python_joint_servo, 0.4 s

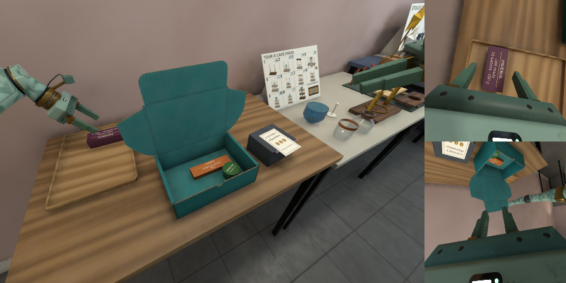R joints 107 51 -70 80 -66 91 95, 573 -181 324, 1 89 -46, -100 0 -1, 30. L joints 86 64 -60 43 -103 102 -108, 586 560 91, 35 -44 -83, -79 -61 -1, 80. Torso joints 215. Base. Head 14 42. Camera 203 20 455, 72 18 -67, 24 -97 0
right.servo_j([1.865, 0.896, -1.230, 1.393, -1.154, 1.596, 1.665])
right.gripper.move(0.030)
left.servo_j([1.494, 1.122, -1.055, 0.757, -1.804, 1.775, -1.888])
left.gripper.move(0.080)
torso.move(0.215)
base.move(0.000, 0.000, 0.000)
head.move(0.245, 0.735)

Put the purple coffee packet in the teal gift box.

left.servo_j([1.443, 1.124, -1.038, 0.782, -1.775, 1.726, -1.860])
left.gripper.move(0.077)
head.move(0.246, 0.736)
